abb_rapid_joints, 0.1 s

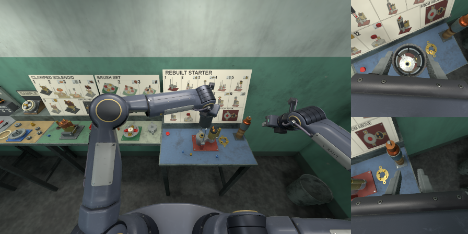R joints 92 42 97 102 101 -58 31, 484 -475 257, 56 -15 -82, -25 -97 0, 33. L joints -20 54 43 74 109 -57 47, 549 -170 284, 50 -29 -82, -49 -87 0, 68. Torso joints 535. Base. Head 0 45. Camera 55 -2 749, 71 0 -71, 0 -100 0
T_ROB_R: MoveAbsJ [92.5,42.2,97.0,101.6,101.1,-58.5,30.8], vmax, fine, tool0;
T_ROB_R: g_MoveTo 33.5;
T_ROB_L: MoveAbsJ [-19.5,54.3,43.0,74.5,109.2,-57.4,47.0], vmax, fine, tool0;
T_ROB_L: g_MoveTo 67.7;
Set_torso [535.1];
Set_base [0.0,0.0,0.0];
Set_head [0.1,45.0];

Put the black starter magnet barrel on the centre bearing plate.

T_ROB_L: MoveAbsJ [-18.8,55.7,41.0,77.8,106.4,-53.7,50.6], vmax, fine, tool0;
T_ROB_L: g_MoveTo 57.8;
Set_base [0.0,0.1,0.0];
